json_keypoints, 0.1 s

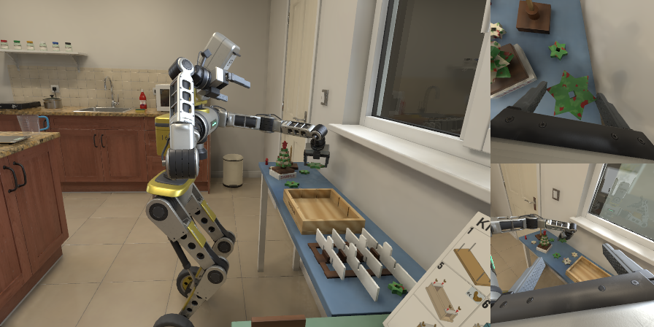R 230 -213 1236, 69 66 -29, 71 -56 42, 110. L 597 209 874, 8 51 -86, 99 -15 0, 92. Base. Camera 361 -1225 1276, -8 96 -28, 100 10 3
{"right": {"points": [146.9, -292.5, 1270.4, 183.6, -176.8, 1208.1, 276.2, -249.6, 1263.1]}, "left": {"points": [587.3, 148.5, 977.2, 652.4, 200.5, 874.2, 541.3, 217.9, 874.1]}, "base": [0.0, 0.0, 0.000]}

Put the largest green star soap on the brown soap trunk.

{"right": {"points": [146.7, -292.1, 1270.6, 183.5, -176.5, 1208.2, 276.1, -249.3, 1263.2]}, "left": {"points": [586.6, 197.3, 997.2, 650.4, 245.7, 894.2, 550.3, 268.6, 894.1]}, "base": [-0.2, 0.0, 0.000]}
